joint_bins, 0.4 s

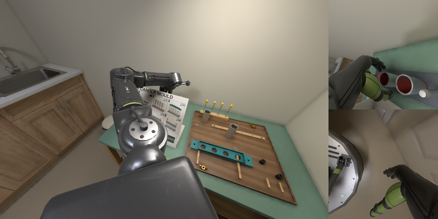R joints 20 28 -109 31 105 -22 23, 123 -332 438, -71 23 -67, 61 -28 -74, 96, tips 15 -12 123, 21 106 124, 4 106 125, -13 107 122, -28 104 102. L joints 83 101 -98 89 52 -80 83, 252 718 941, -20 1 -98, 0 -100 -1, 63, tips 15 -7 125, 24 -85 126, 7 -86 125, -10 -40 62, -22 -40 56. Torso joints 449. Base. Head 73 42. Camera 45 82 1425, 22 71 -67, 96 -29 0

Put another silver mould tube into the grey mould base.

128 128 128 128 128 128 128 255 128 128 128 128 128 128 128 128 128 128 128 128 128 128 128 129 130 133 129 128 123 124 165 128 127 128 128 128 128 128 128 128 128 127 130 128 129 129 128 128 128 128 128 128
